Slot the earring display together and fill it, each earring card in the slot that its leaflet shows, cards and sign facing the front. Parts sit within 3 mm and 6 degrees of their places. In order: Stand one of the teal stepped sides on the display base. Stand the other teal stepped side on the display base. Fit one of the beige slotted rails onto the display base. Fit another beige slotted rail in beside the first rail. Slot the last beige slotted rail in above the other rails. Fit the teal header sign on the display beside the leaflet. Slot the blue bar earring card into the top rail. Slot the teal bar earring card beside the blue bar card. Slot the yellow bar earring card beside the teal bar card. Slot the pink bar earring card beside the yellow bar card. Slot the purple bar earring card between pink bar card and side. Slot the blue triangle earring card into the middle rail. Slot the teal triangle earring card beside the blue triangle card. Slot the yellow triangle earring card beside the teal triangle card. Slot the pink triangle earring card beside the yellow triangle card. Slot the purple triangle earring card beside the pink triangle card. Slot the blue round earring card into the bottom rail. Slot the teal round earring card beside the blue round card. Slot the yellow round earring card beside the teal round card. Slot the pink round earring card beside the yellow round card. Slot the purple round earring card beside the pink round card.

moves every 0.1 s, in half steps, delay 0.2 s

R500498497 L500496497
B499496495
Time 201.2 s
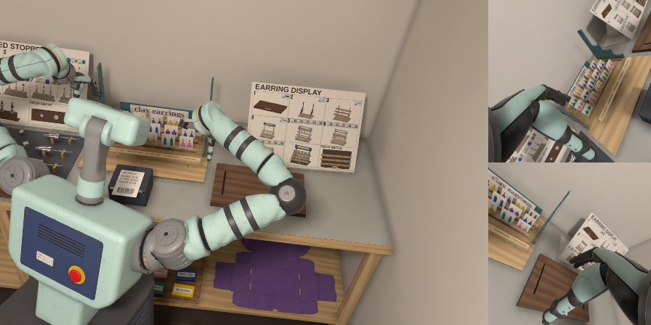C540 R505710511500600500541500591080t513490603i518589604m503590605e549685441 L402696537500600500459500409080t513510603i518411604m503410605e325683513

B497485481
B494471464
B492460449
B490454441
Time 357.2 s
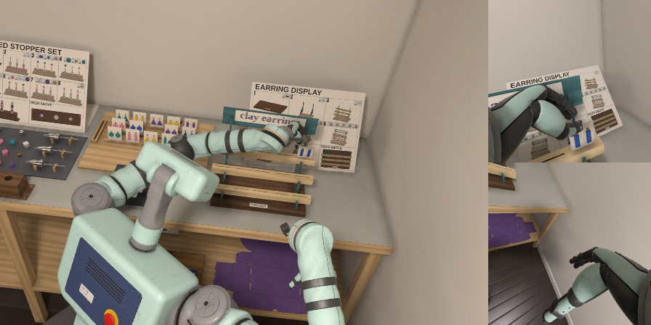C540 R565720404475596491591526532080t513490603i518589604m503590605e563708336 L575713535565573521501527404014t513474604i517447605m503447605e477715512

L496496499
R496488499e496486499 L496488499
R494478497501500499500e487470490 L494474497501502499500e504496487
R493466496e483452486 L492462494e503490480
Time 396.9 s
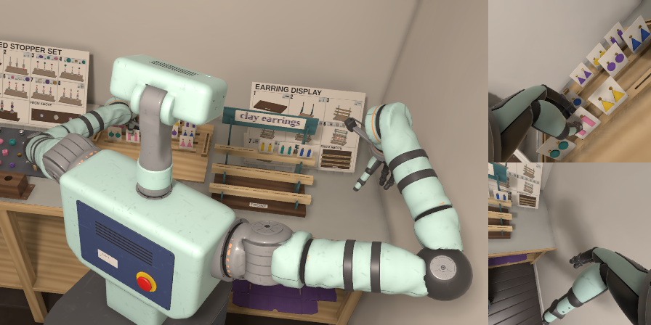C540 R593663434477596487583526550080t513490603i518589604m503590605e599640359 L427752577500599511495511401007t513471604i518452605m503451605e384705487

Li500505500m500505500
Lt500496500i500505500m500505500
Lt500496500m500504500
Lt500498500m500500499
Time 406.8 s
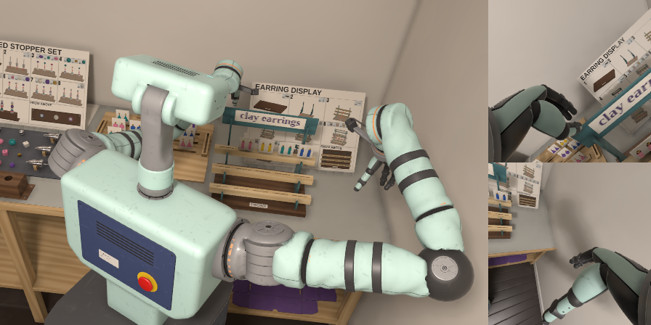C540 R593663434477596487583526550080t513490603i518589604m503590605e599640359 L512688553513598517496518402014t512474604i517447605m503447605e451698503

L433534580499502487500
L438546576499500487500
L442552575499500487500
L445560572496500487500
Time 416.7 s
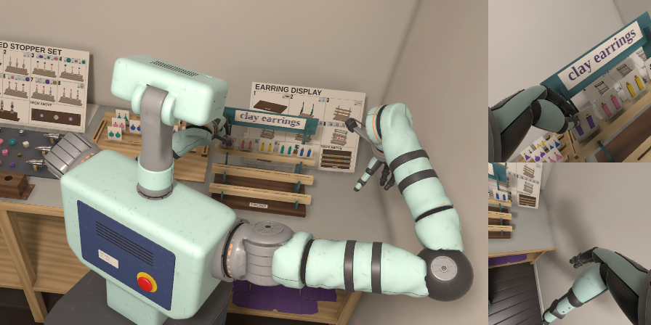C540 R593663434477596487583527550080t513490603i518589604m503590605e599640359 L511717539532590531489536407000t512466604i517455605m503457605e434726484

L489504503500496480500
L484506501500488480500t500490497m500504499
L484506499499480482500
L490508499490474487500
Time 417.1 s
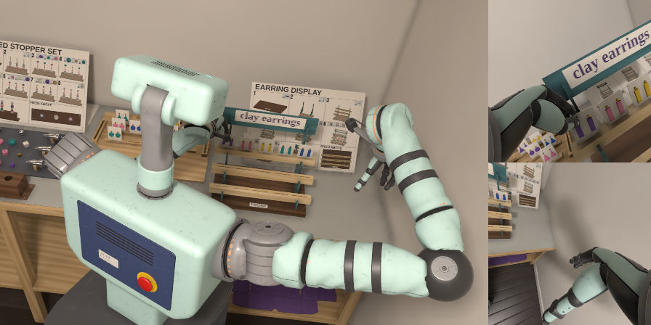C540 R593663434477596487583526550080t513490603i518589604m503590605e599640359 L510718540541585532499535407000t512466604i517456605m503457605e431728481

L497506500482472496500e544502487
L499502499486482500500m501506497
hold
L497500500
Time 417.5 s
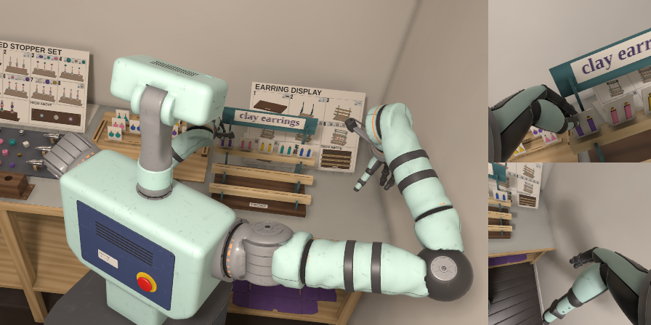C540 R593663434477596487583526550080t513490603i518589604m503590605e599640359 L509719540540586531517526405000t512466604i517456605m503455607e438730478

hold
hold
L497500503
L499500504
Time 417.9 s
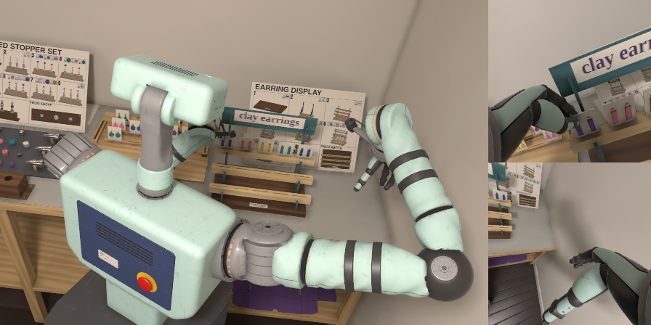C540 R593663434477596487583526550080t513490603i518589604m503590605e599640359 L509719540540586531517526405000t512466604i517456605m503455607e438730478

hold
hold
hold
L497500500503500500500t501495498i500502499m500504498
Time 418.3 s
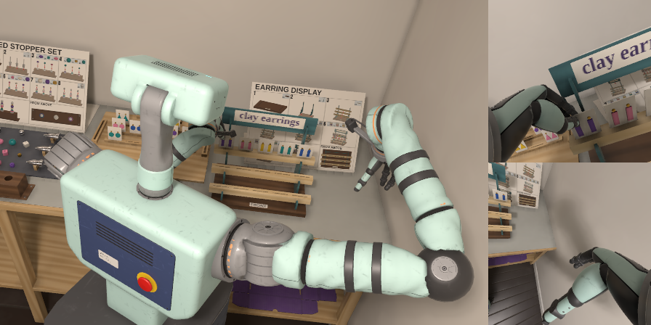C540 R593663434477596487583526550080t513490603i518589604m503590605e599640359 L509719540540586531517526405000t512466604i517456605m503456607e438729478

L497500500504498501500t500499500i500501500m500501500
L499500499507496501500t500501500i500499500m500499500
L499500496511496500500t500502500i500498500m500498500
L499502496513496499500t500502500i500498500m500498500
L499500496511494500500t500503500i500497500m500497500
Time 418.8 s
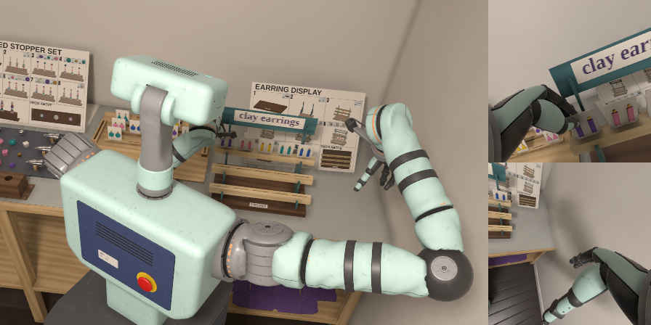C540 R593663434477596487583526550080t513490603i518589604m503590605e599640359 L509720540539585537519531407001t512467604i518454605m503454607e438730478

Lt500508500i500493500m500492499
L497498497503500500500t500508500i500494500m501494499
Lt501504500i500497500
Li500499500m500500499
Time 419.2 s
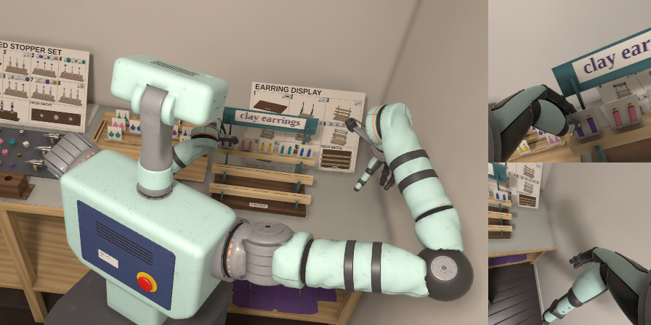C540 R593663434477596487583526550080t513490603i518589604m503590605e599640359 L509720540538583542522536409010t512472604i518450605m503449606e437730477

L497496500
Lt500499500
hold
L496492499497504500500
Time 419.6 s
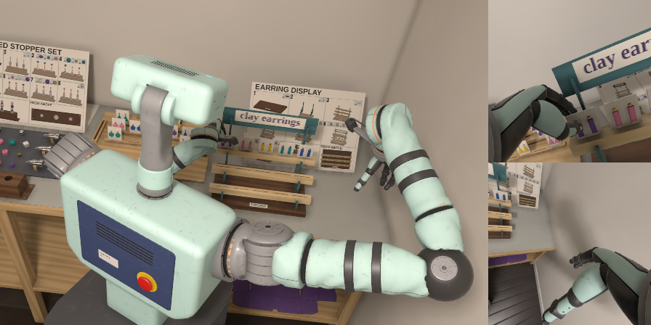C540 R593663434477596487583526550080t513490603i518589604m503590605e599640359 L509720540538582542521537409014t513475604i518448605m503448605e437730477

L497482497494512500500
L497472497493522501500
L494464497490530504500e486482531
L483466500490526504500e480484528
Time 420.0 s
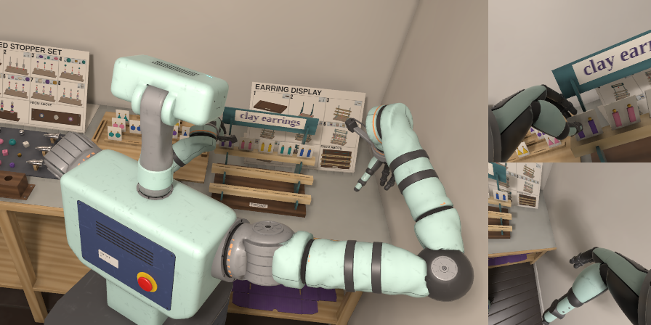C540 R593663434477596487583527550080t513490603i518589604m503590605e599640359 L509718539540584537515534407013t513474604i518448605m503448605e436729479

L466476503493516501500e475492514
L449492520492508500500e462496510
L435516548492502500500e446492514
L432532571492500500500
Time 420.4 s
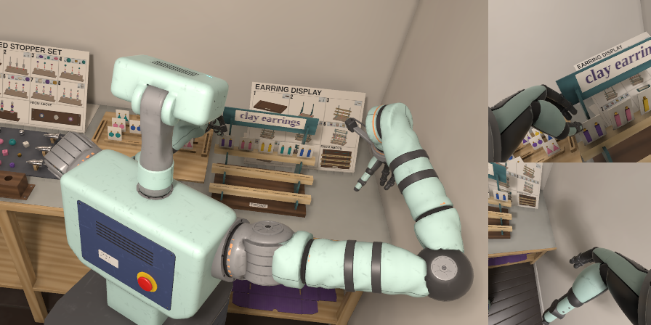C540 R593663434477596487583527550080t513490603i518589604m503590605e599640359 L503713541543587524499527404013t513474604i518448605m503448605e430727483

L435538579492500500500
L438544582492500500500
L443546582492498500500
L448548583492498500500
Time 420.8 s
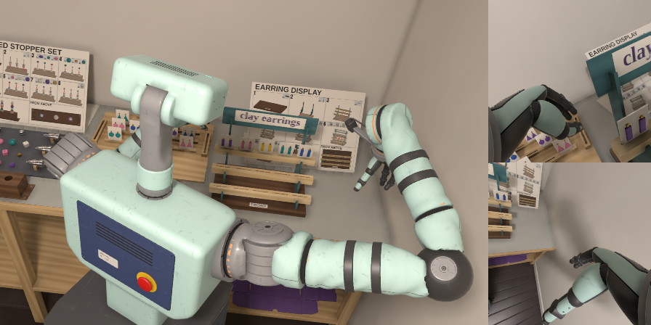C540 R593663434477596487583526550080t513490603i518589604m503590605e599640359 L491720555543588518498521402013t512474604i518448605m503448605e418724487

L452550582492500500500
L456556581492500500500
L462560581493498501500
L470556572494498503500
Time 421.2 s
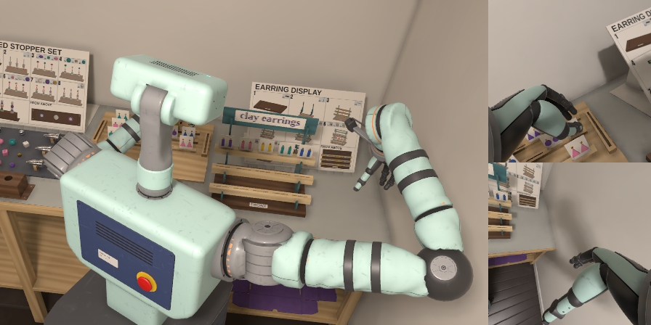C540 R593663434477596487583526550080t513490603i518589604m503590605e599640359 L480732573543589511498513401013t512474604i518448605m503448605e414718492

L482546555
L490530533500500500500
hold
L500500500
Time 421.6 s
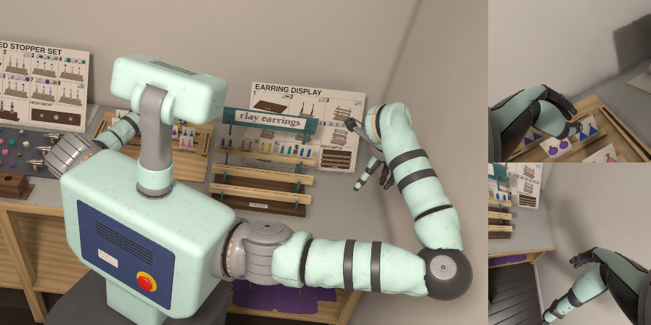C540 R593663434477596487583526550080t513490603i518589604m503590605e599640359 L474744588543590508499509400013t512474604i518448605m503448605e418713497

L500498497
hold
hold
hold
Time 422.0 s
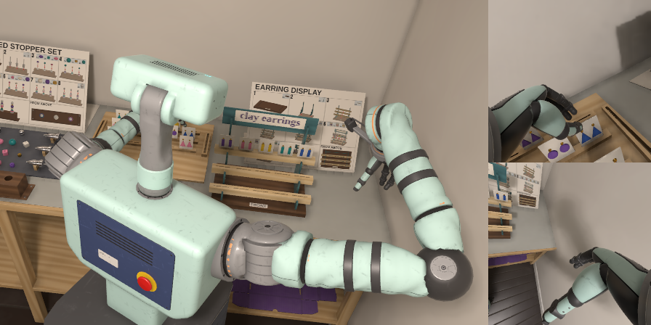C540 R593663434477596487583526550080t513490603i518589604m503590605e599640359 L474744588543590508499510400013t512474604i518448605m503448605e418713497

L501498499
hold
L500496497
hold
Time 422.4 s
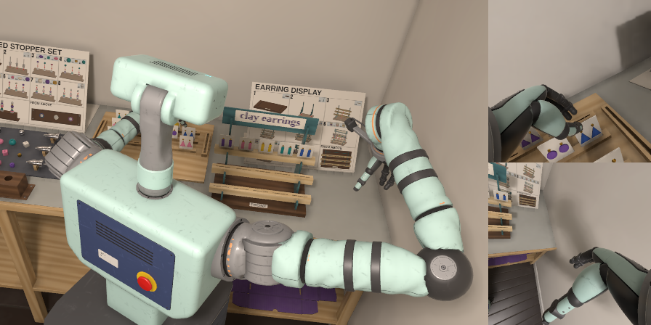C540 R593663434477596487583526550080t513490603i518589604m503590605e599640359 L474745588543590508499510400013t512474604i518448605m503448605e418713497

hold
L500510500
L499524501
L499528499
L499524496
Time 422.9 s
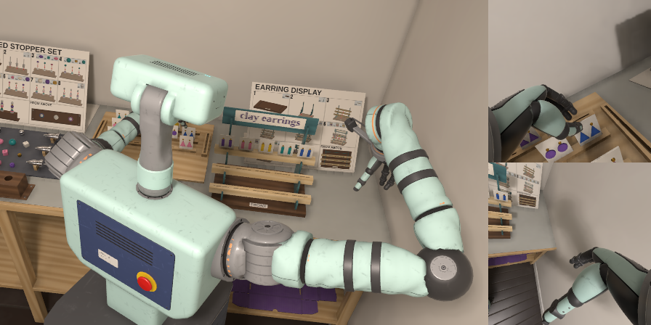C540 R593663434477596487583526550080t513490603i518589604m503590605e599640359 L474747589543590508499509400013t512474604i518448605m503448605e419713497

L499512496
hold
hold
hold
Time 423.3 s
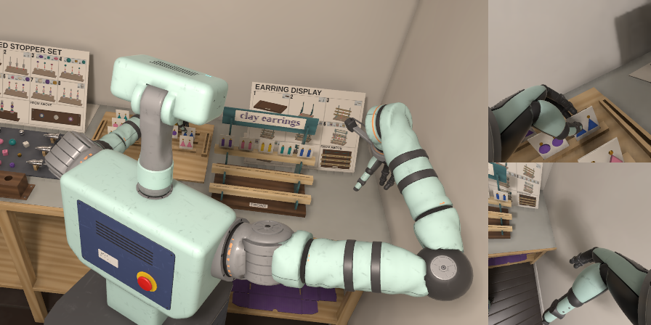C540 R593663434477596487583526550080t513490603i518589604m503590605e599640359 L474751588543590508499510400013t512474604i518448605m503448605e420714496

hold
hold
hold
L497496497
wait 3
Lt500495500i500504500m500505500
hold
Lt500495500i500505500m500505500
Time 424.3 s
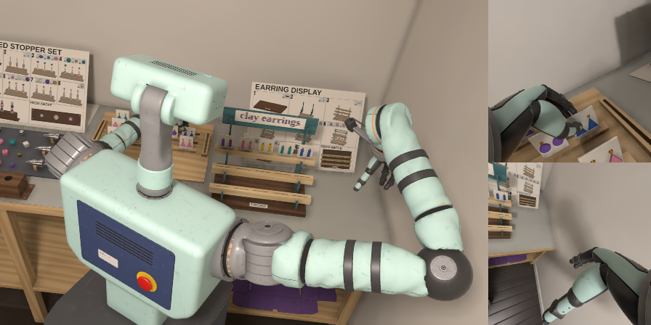C540 R593663434477596487583526550080t513490603i518589604m503590605e599640359 L474751588543590508499510400013t513474604i518448605m503448605e420714496

Lt500495500i500505500m500505500
Lt500496500i500505500m500505500
Lt500495500i500505500m500505500
L499492499t500498499i500501499m501501499
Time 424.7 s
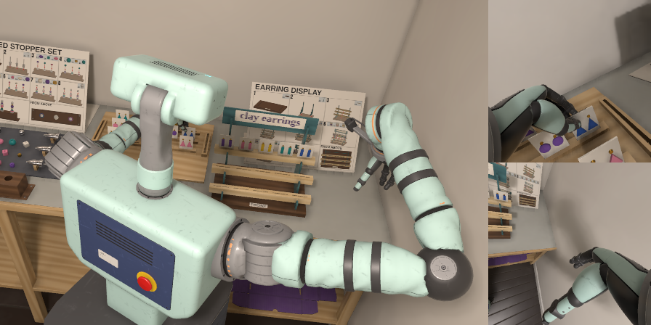C540 R593663434477596487583526550080t513490603i518589604m503590605e599640359 L474751588543590508499510400000t513467605i518454606m503455605e420714496

L499482499t501494497i500503498m501501498
L499468499t501489495i499505497m501502498
L499458499
L499456499t501491497m500503499
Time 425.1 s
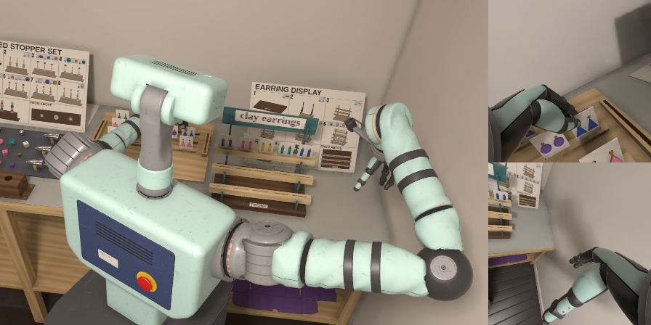C540 R593663434477596487583526550080t513490603i518589604m503590605e599640359 L474749588543590508499509400000t513466604i518455605m504455605e419714496

L499460499i500506498
L500470500
hold
hold
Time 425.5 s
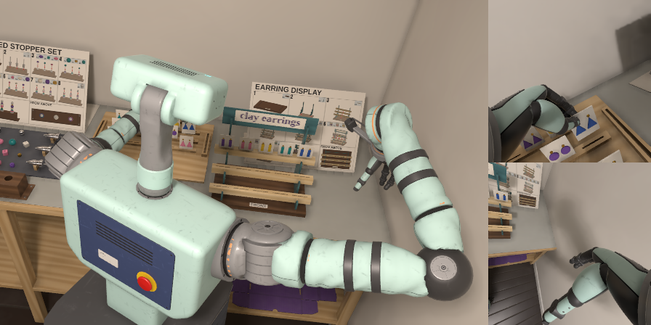C540 R593663434477596487583526550080t513490603i518589604m503590605e599640359 L474740588543590508499510400000t513465604i517455605m504455605e418712498

hold
L500478480
L503458460
L504440445504500499500
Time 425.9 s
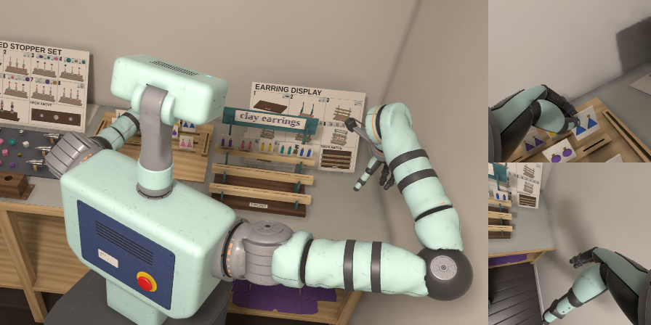C540 R593663434477596487583526550080t513490603i518589604m503590605e599640359 L474739588543590508499509400000t513465604i518455605m504455605e417713497

L509428432506500497500
L514424426507502496500e475512483
L520426424507502496500
L524430422508502497500
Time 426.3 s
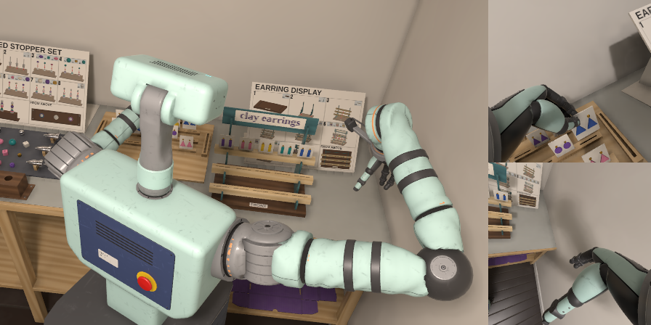C540 R593663434477596487583526550080t513490603i518589604m503590605e599640359 L476726575544589512499513401000t513465604i518456605m504455605e411716493

L530432422510502496500
L536434422508502494500
L540438421507502496500
L547444419508502497500
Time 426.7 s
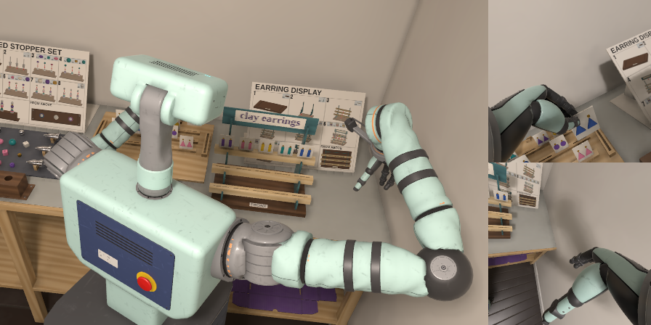C540 R593663434477596486583527550080t513490603i518589604m503590605e599640359 L483709557547586519499522402000t513465604i518456605m504455605e412719490

L551448421510502496500
L558454422510502496500
L564460425508502497500
L569468428508502497500e572504496
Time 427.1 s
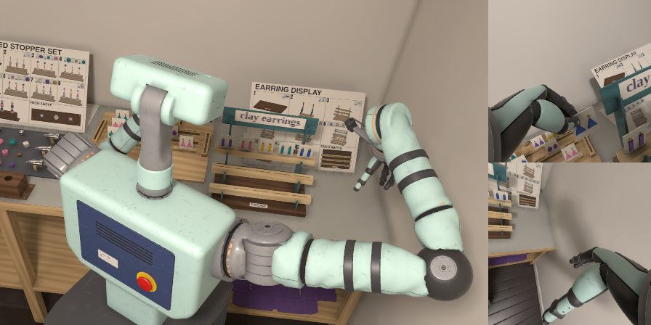C540 R593663434477596487583526550080t513490603i518589604m503590605e599640359 L493700542549584524499528404000t513465604i518456605m504455605e422721490

L574476429510502496500e569502493
L579484432510502496500e569500487
L581490437510502496500e566498485
L584498442508502494500e558494487
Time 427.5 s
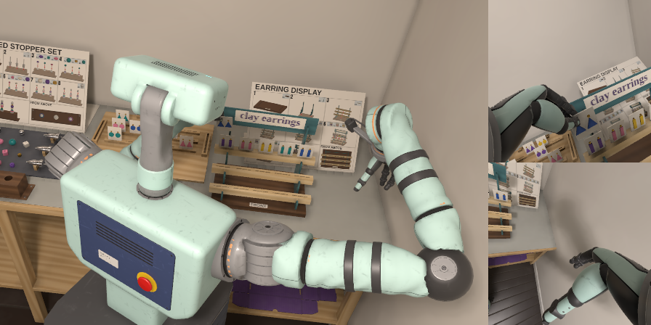C540 R593663434477596486583527550080t513490603i518589604m503590605e599640359 L509694527551581530498536407000t513465604i518456605m504455605e439722488

L586508448508502494500e548482500
L588516455510502496500e540474511
L589524462510502496500e542476506
L588532469510502496500e544480499
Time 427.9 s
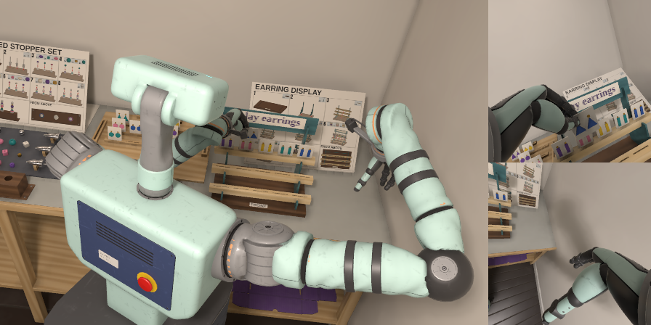C540 R593663434477596487583526550080t513490603i518589604m503590605e599640359 L529695515553577535499542409000t513465604i518456605m504455605e450719487

L588540475508502494500e544480496
L585548483508502494500e541478496
L581556493510504496500
L575564504510504496500
